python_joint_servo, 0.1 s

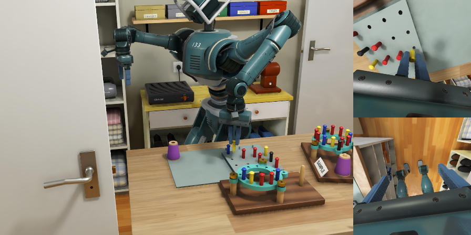R joints 102 27 -87 98 -78 97 -107, 437 -73 240, 0 0 -100, 0 -100 0, 110. L joints 30 130 -69 127 -76 46 41, 183 502 102, 0 0 -100, 68 -73 0, 14. Torso joints 412. Base. Camera 859 1546 673, -36 -86 -36, -92 40 -3
right.servo_j([1.783, 0.467, -1.518, 1.715, -1.360, 1.688, -1.876])
right.gripper.move(0.110)
left.servo_j([0.525, 2.276, -1.207, 2.224, -1.319, 0.811, 0.724])
left.gripper.move(0.014)
torso.move(0.412)
base.move(0.000, 0.000, 0.000)

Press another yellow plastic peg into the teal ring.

right.servo_j([1.783, 0.465, -1.518, 1.713, -1.360, 1.688, -1.876])
left.servo_j([0.581, 2.310, -1.199, 2.092, -1.181, 0.919, 0.534])
left.gripper.move(0.000)
